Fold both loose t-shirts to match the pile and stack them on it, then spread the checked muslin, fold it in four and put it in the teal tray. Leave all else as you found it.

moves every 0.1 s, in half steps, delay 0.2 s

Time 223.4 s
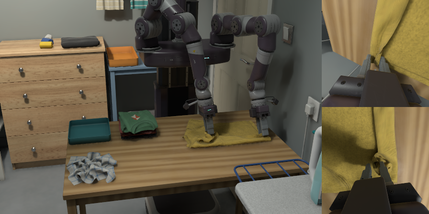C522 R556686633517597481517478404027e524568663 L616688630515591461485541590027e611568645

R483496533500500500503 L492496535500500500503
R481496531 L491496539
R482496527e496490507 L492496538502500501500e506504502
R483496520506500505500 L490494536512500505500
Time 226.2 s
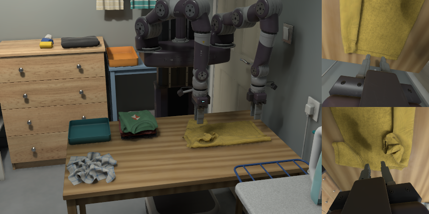C522 R544677643500600500519500402033e537551649 L611677653500600500481500598030e612550650

R504500480
R504500477
R508498475
R512498473e491506492 Le497500503
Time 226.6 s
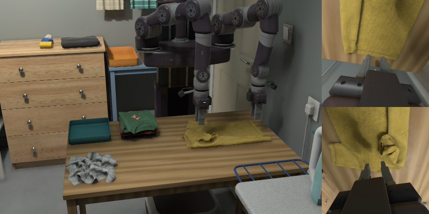C522 R545677639500600500519500402033e538551646 L611677653500600500481500598030e612550650

R512500471e485510496
R512496463
R522488448
R521496447
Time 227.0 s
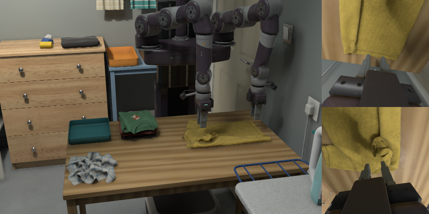C522 R547678633499600498519498402033e538552643 L611677653500600500481500598030e612550650

R515500455
R508498472
R501498490
hold
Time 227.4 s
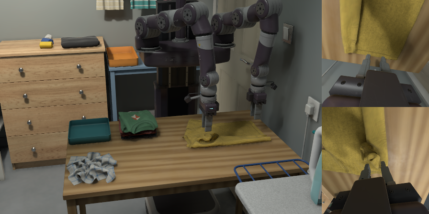C522 R551677622500600500519500402033e535554640 L611677653500600500481500598030e612550650

hold
hold
R499500510
R500504521
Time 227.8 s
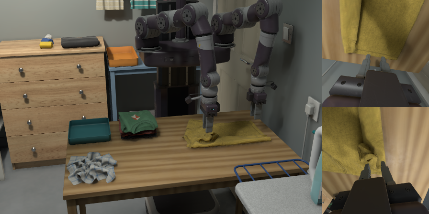C522 R552677621500600500519500402033e534555640 L611677653500600500481500598030e612550650

R500508534
R501512540
R502516535
R498520530
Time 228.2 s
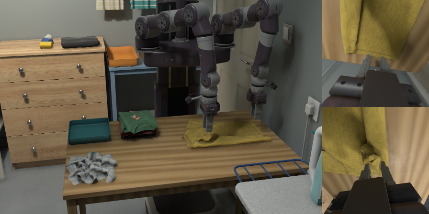C522 R552678625500600500519500402033e536555642 L611677653500600500481500598030e612550650

R499524523
R497528516
R497532513
R497532510
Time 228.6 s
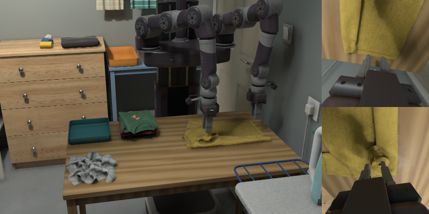C522 R553683631500600500519500402033e540558644 L611677653500600500481500598030e612550650

R498528506
R497520503
R499510502
hold
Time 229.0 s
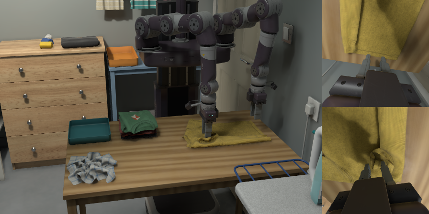C522 R552690633500600500519500402033e541565643 L611677653500600500481500598030e612550650

hold
hold
R499498502501502498493
R499498502501502498485
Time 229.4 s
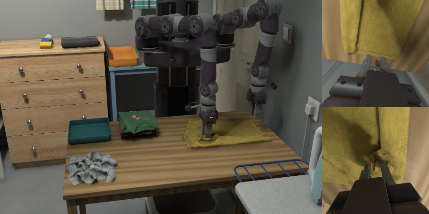C522 R553692633500600500519500402033e541566643 L611677653500600500481500598030e612550650

hold
hold
hold
R496500502500500500492
hold
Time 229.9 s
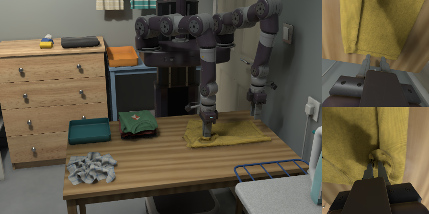C522 R553691633500600500518500402018e541566643 L611677653500600500481500598030e612550650

R499498502
R499498502500500500495
R499500502500500500495
hold
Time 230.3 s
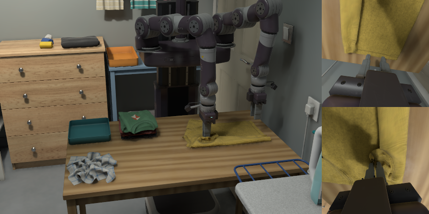C522 R552692633500600500518500402010e541566643 L611677653500600500481500598030e612550650

hold
hold
R497500500500500500490
hold
hold
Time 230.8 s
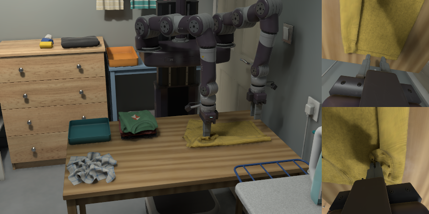C522 R553691633500600500518500402004e541566643 L611677653500600500481500598030e612550650

R497500503
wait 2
R493490505
R489480509
R487478512498498499500
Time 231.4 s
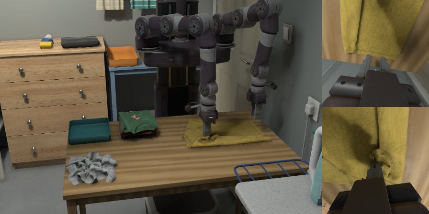C522 R552691633500600500518500402004e541566643 L611677653500600500481500598030e612550650

R483482514
R479492519
R476500522
R478506520500500500500
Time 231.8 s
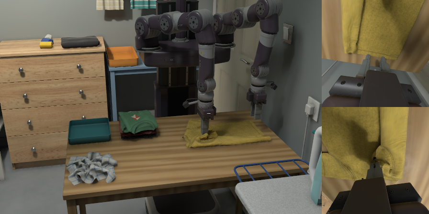C522 R550687635501600500519500402004e540561643 L611677653500600500481500598030e612550650

R482510519
R488506511
hold
hold
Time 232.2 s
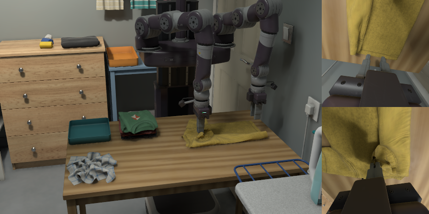C522 R546689640500600500519500402004e541562644 L611677653500600500481500598030e612550650

hold
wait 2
R504494501
R510490498
R514490496
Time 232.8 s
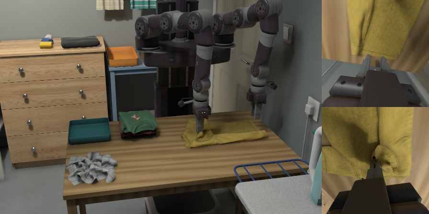C522 R545689640500600500519500402004e541562643 L611677653500600500481500598030e612550650

R515494494
R516498493500500500500
R515502492
R512506492
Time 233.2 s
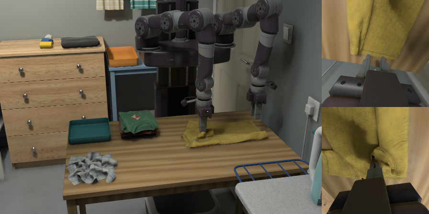C522 R549687639500600500519500402004e541561645 L611677653500600500481500598030e612550650

R508506494
R504502495
hold
hold
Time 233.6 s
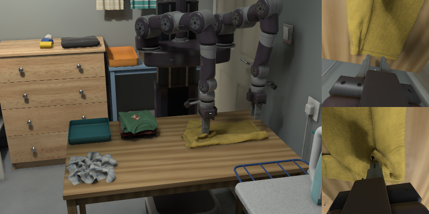C522 R552689637500600500519500402004e542563645 L611677653500600500481500598030e612550650

hold
R498500506500500500510 L498502499
R498500509500500500512 L500510494500500500493
R497498510 L501516490
R495496512500500500512 L502520486500500500486
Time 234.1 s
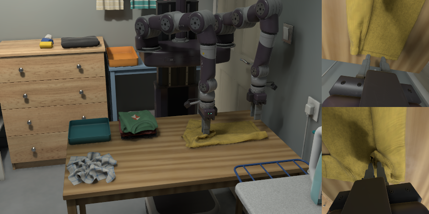C522 R552689637500600500519500402016e542563645 L611678653500600500481500598030e612550650

L502522486
R496496505 L500522487500502500495
R497492500 L500520487
R497488495 L503518487498500499497
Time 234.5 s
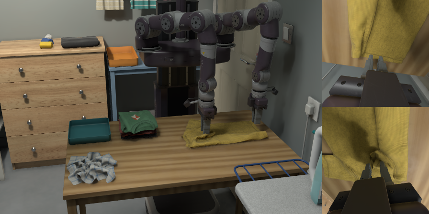C522 R551689639500600500519500402028e543562646 L611683650500600501481499598011e612555648

R492482485 L502518488
R488474477498500499503 L501516490
R488468471 L502514491
R487466468500500500500 L501512493500500500494
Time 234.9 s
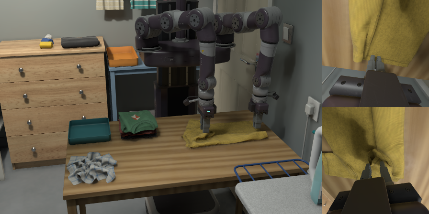C522 R550685636500600500519500402028e541560645 L612688647500600500481500598007e612560647

R489470473 L501508496
R492478478 L501504496
R495488488
hold
